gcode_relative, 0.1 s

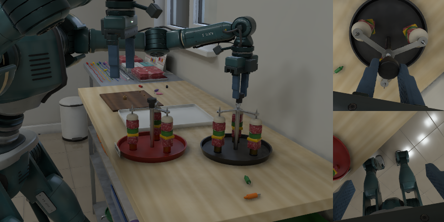R 346 -69 333, 0 0 -100, 0 -100 0, 110. L 625 265 199, 0 0 -100, 59 81 0, 30. Base. Camera 609 -907 499, -18 94 -30, 98 19 0

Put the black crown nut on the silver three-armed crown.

T2 G91 G1 X-0.2 Y-0.1 Z-1.7 A0.1 B0.1 C0.3 S0.0
